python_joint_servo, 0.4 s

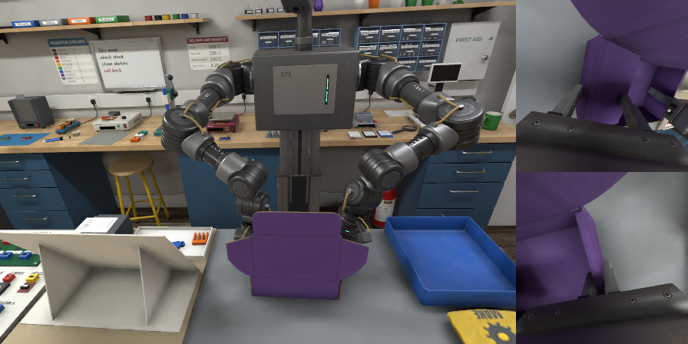R joints 81 18 -112 87 -63 -15 160, 547 -157 24, 15 -1 -99, -2 -100 1, 9. L joints 81 20 -105 91 -48 -8 158, 545 48 70, 13 -38 -92, -2 -93 38, 70. Torso joints 889. Base. Camera 1164 -74 673, -88 -9 -47, -7 100 -5
right.servo_j([1.416, 0.320, -1.948, 1.519, -1.093, -0.266, 2.785])
right.gripper.move(0.009)
left.servo_j([1.409, 0.349, -1.841, 1.593, -0.833, -0.148, 2.756])
left.gripper.move(0.070)
torso.move(0.889)
base.move(0.000, 0.000, 0.000)

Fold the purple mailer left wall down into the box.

right.servo_j([1.403, 0.317, -1.951, 1.499, -1.076, -0.261, 2.768])
right.gripper.move(0.006)
left.servo_j([1.426, 0.272, -1.868, 1.532, -0.913, -0.157, 2.789])
left.gripper.move(0.045)
